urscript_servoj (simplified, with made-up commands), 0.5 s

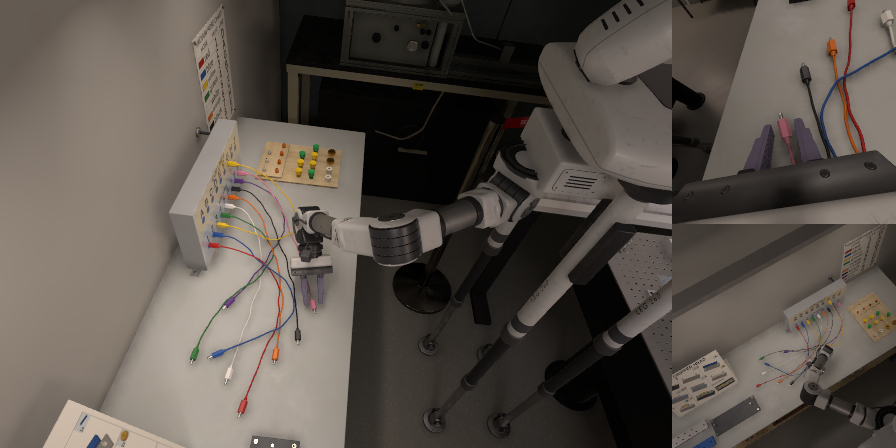R joints -42 99 126 101 102 97 -164, 679 149 821, -18 69 -70, 97 24 0, 30. Torso joints 678. Base. Camera 645 717 1760, 0 -67 -74, -99 -9 9
servoj([-0.7264, 1.7197, 2.1924, 1.7692, 1.7732, 1.6951, -2.8607])
rq_move(187)
set_torso([0.678])
set_base([0.000, 0.000, 0.0000])

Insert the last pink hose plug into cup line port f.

servoj([-0.7240, 1.7123, 2.1976, 1.7672, 1.7788, 1.6911, -2.8654])
rq_move(255)
